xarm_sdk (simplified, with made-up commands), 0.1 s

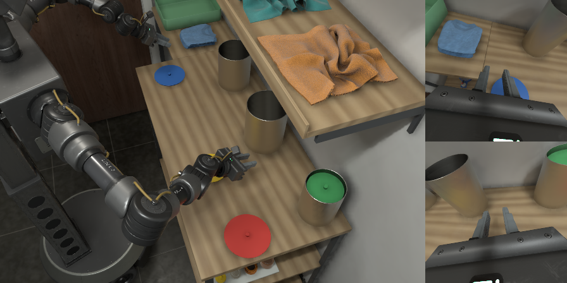R 544 -529 150, 88 -4 -47, -4 -100 0, 29. L 687 221 134, 74 -28 -61, -35 -94 0, 29. Camera -5 -1069 1207, 37 50 -78, 80 -60 -1
right.set_servo_cartesian([543.7, -528.8, 150.5, -179.8, -62.0, -2.7])
right.set_gripper_position(222)
left.set_servo_cartesian([687.2, 221.0, 134.3, -179.8, -52.7, -20.9])
left.set_gripper_position(222)

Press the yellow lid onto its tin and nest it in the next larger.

right.set_servo_cartesian([518.9, -480.7, 119.5, -180.0, -62.1, 3.3])
left.set_servo_cartesian([687.4, 220.7, 134.2, -179.7, -52.7, -20.9])
